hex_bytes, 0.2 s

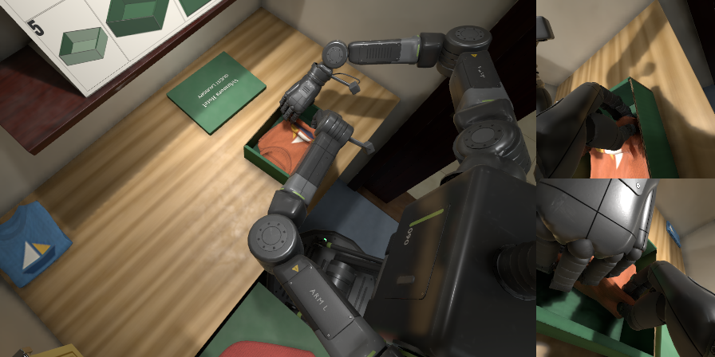R 131 799 516, -16 99 3, -65 -8 -76, 1, tips 16 43 122, 21 59 126, 3 59 125, -13 53 122, -27 54 109. L 218 795 445, -13 99 2, -39 -3 -92, 1, tips 17 -42 123, 23 -58 126, 5 -58 125, -13 -53 123, -28 -54 110. Base. Camera 857, 6 93 36, 100 -6 0

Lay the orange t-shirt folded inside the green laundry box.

8057FC82080A7FC7FEFFF800800800800800800800800800800800800800800800800800800800800800FFF800800800800800800800800800800800800800800800800800800
